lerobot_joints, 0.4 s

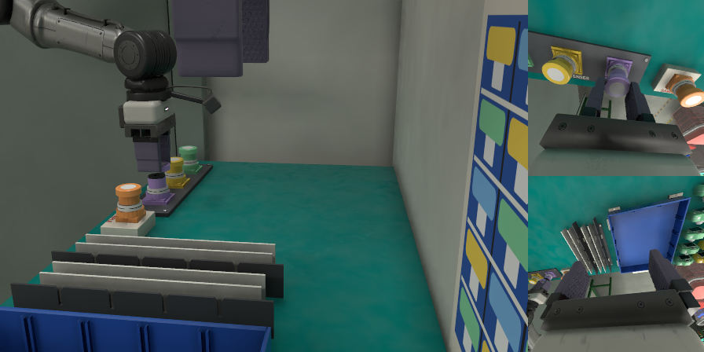R joints 28 46 -50 121 51 -98 57, 385 -229 280, 0 0 -100, 0 -100 0, 94. L joints -34 15 -16 116 3 -78 21, 153 213 77, 0 0 -100, 1 -100 0, 35. Torso joints 604. Base. Camera 467 -595 302, -15 95 -29, 99 16 -1
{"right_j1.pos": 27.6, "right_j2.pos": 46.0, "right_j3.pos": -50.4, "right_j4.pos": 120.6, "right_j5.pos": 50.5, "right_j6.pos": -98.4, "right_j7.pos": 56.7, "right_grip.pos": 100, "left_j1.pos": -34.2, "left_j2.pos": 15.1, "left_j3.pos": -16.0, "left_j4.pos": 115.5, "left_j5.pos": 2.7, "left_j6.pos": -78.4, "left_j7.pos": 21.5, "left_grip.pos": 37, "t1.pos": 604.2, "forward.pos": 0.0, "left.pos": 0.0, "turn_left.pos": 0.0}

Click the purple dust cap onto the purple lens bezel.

{"right_j1.pos": 27.6, "right_j2.pos": 46.0, "right_j3.pos": -50.4, "right_j4.pos": 120.6, "right_j5.pos": 50.5, "right_j6.pos": -98.4, "right_j7.pos": 56.7, "right_grip.pos": 100, "left_j1.pos": -34.7, "left_j2.pos": 14.8, "left_j3.pos": -16.4, "left_j4.pos": 114.8, "left_j5.pos": 2.2, "left_j6.pos": -77.5, "left_j7.pos": 21.7, "left_grip.pos": 27, "t1.pos": 604.2, "forward.pos": -0.1, "left.pos": 0.0, "turn_left.pos": 0.0}
